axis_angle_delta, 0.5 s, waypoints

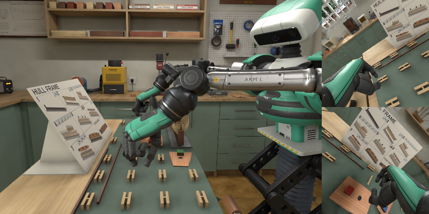R 581 -117 110, 2 0 -100, 100 1 2, 9, tips 17 29 106, 18 64 108, 7 44 74, -10 40 66, -21 40 59. L 600 309 113, 5 -10 -99, -100 4 -5, 4, tips 15 -33 124, 15 -61 126, 7 -43 75, -10 -40 66, -21 -39 59. Base. Camera 597 786 335, -9 -98 -19, -100 9 1

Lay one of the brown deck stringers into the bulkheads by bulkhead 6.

right position: 6.0 4.2 -4.3; rotation: 0.10 -0.30 -0.95 2.3; gripper: 0.7; thumb: 0.0 0.1 0.0; index: 0.0 -0.2 0.0; middle: -0.1 0.0 0.0; ring: -0.1 0.0 0.0; little: -0.1 0.0 -0.1
left position: 8.5 -8.5 -3.6; rotation: -0.74 -0.66 0.10 3.3; gripper: 0.5; thumb: 0.0 0.0 0.0; index: 0.0 0.0 0.0; middle: 0.0 0.0 0.0; ring: 0.0 0.0 0.0; little: 0.0 0.0 -0.1
